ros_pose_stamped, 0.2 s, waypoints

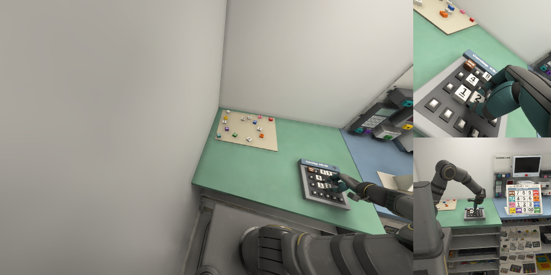R 358 -269 56, 1 21 -98, 100 -2 1, 7, tips 13 26 104, 13 53 105, 6 38 53. Base. Camera 13 178 638, 62 17 -77, 26 -97 0
pose: {position: {x: 0.3581, y: -0.2689, z: 0.0555}, orientation: {x: -0.708, y: -0.698, z: -0.077, w: 0.070}}
gripper: {position: 0.0074}
thumb: {thumb_x: 0.0126, thumb_y: 0.0256, thumb_z: 0.1040}
index: {index_x: 0.0128, index_y: 0.0533, index_z: 0.1048}
middle: {middle_x: 0.0058, middle_y: 0.0378, middle_z: 0.0527}
base: {forward: 0.0000, left: 0.0000, turn_left: 0.000}

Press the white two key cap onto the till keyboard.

pose: {position: {x: 0.3574, y: -0.2688, z: 0.0460}, orientation: {x: -0.708, y: -0.698, z: -0.077, w: 0.069}}
gripper: {position: 0.0000}
thumb: {thumb_x: 0.0163, thumb_y: 0.0559, thumb_z: 0.0896}
index: {index_x: 0.0188, index_y: 0.0243, index_z: 0.0898}
middle: {middle_x: 0.0058, middle_y: 0.0373, middle_z: 0.0534}
